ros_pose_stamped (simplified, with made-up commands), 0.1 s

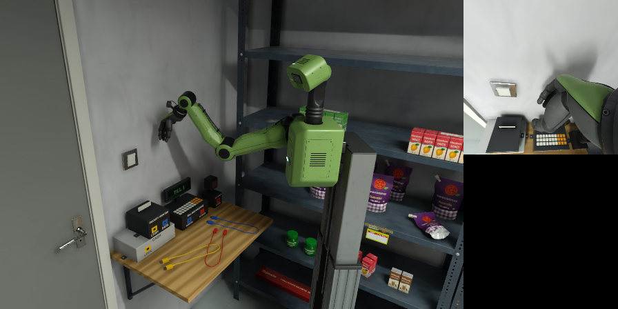R 658 -313 518, 23 27 -93, 56 -82 -10, 34, tips 15 22 124, 21 71 125, 4 71 125, -12 73 122. Base. Camera 382 1212 1057, -2 -93 -38, -100 2 1
pose: {position: {x: 0.6578, y: -0.3128, z: 0.5179}, orientation: {x: -0.942, y: -0.283, z: -0.154, w: 0.099}}
gripper: {position: 0.0341}
thumb: {thumb_x: 0.0151, thumb_y: 0.0224, thumb_z: 0.1244}
index: {index_x: 0.0210, index_y: 0.0715, index_z: 0.1252}
middle: {middle_x: 0.0041, middle_y: 0.0714, middle_z: 0.1253}
ring: {ring_x: -0.0124, ring_y: 0.0730, ring_z: 0.1217}
base: {forward: 0.0000, left: 0.0000, turn_left: 0.000}

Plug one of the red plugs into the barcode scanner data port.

pose: {position: {x: 0.6426, y: -0.3142, z: 0.4671}, orientation: {x: -0.957, y: -0.203, z: -0.172, w: 0.120}}
gripper: {position: 0.0356}
thumb: {thumb_x: 0.0151, thumb_y: 0.0214, thumb_z: 0.1245}
index: {index_x: 0.0209, index_y: 0.0713, index_z: 0.1253}
middle: {middle_x: 0.0041, middle_y: 0.0717, middle_z: 0.1254}
ring: {ring_x: -0.0125, ring_y: 0.0729, ring_z: 0.1218}
base: {forward: -0.0001, left: 0.0000, turn_left: 0.000}
